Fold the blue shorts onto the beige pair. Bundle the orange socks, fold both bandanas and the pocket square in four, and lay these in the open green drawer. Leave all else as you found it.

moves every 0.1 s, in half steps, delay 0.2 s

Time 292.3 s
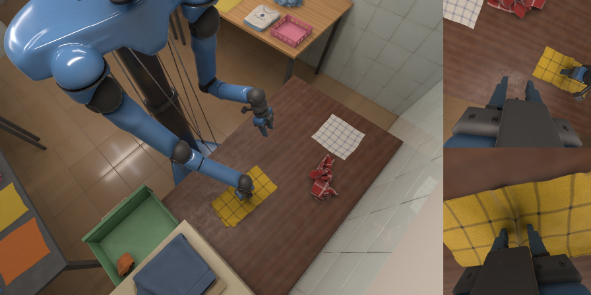C565 R504807319501600500423500436042e437712343 L535747382528594480442500419039e463723442

R498506502500500500494
hold
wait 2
R496506500502500502493
hold
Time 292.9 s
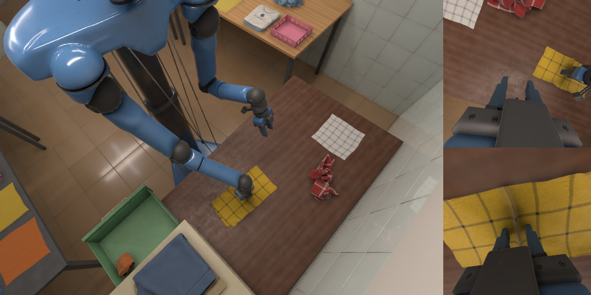C565 R504807319501600499423500436036e437712343 L535747382528594480442500419039e463723442

R498506500500500500500
hold
R496506502500500500494
hold
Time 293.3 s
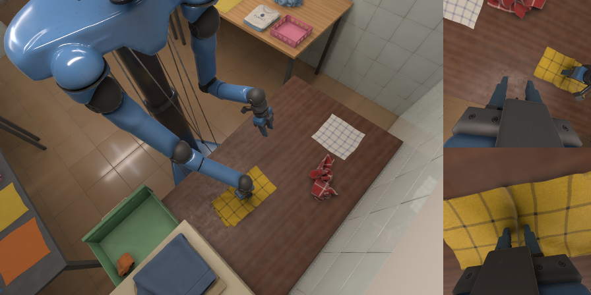C565 R504807319500600500423500436030e437712343 L535747382528594480442500419039e463723442

hold
hold
R496508500500500500493
hold
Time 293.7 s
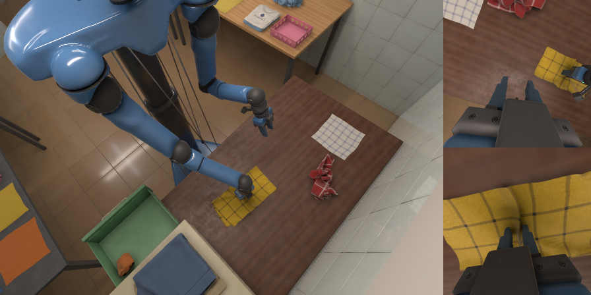C565 R504807319500600500423500436024e437712343 L535747382528594480442500419039e463723442

R496506500
hold
R498506502500500500493
hold
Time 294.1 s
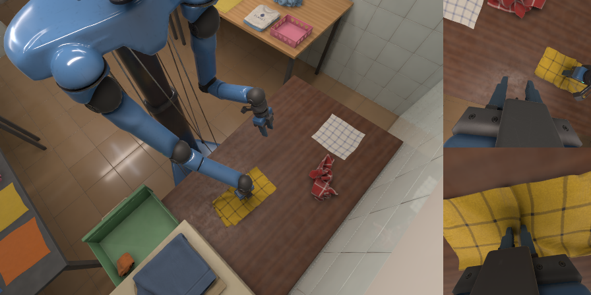C565 R504807319501600500423500436018e437712343 L535747382528594480442500419039e463723442

hold
hold
R496506500502502502496
hold
R498506500500500500500
